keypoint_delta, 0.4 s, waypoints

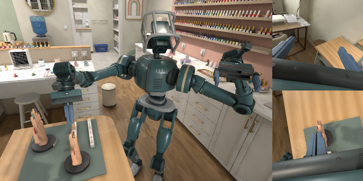R -248 392 483, 19 84 -51, -94 1 -34, 1. L 350 208 470, -36 23 -91, -93 2 37, 110. Base. Camera 652, 2 46 89, 100 -3 0

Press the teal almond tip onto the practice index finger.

R504500491495500497503500500 L500500500 B500500500
